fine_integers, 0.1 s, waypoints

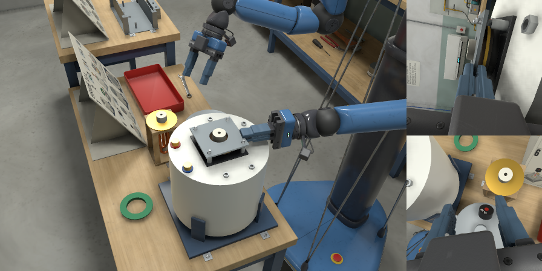R 469 -296 1017, 54 19 -82, 31 -95 -1, 56. L 478 -32 997, 95 -33 -2, -2 1 -100, 5. Base. Camera 955 526 1691, -38 -61 -69, -85 52 1
46871,-29639,101655,-28652,-4541,-8960,5556,47762,-3243,99701,-10413,14687,-14339,468,0,0,0

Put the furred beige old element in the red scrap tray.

47130,-26727,102143,-28025,-4884,-9732,5556,47779,-3134,101170,-10434,14529,-14471,0,55,-23,6
